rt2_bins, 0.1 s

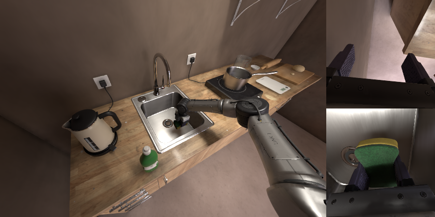R 582 -372 858, 0 0 -100, -100 -2 0, 47. L 485 463 1132, 0 0 -100, 0 -100 0, 94. Base. Camera 230 -37 1524, 59 -32 -74, -47 -88 0

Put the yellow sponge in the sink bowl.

0 128 128 111 128 128 128 132 128 128 128 128 128 128 0 128 128 128
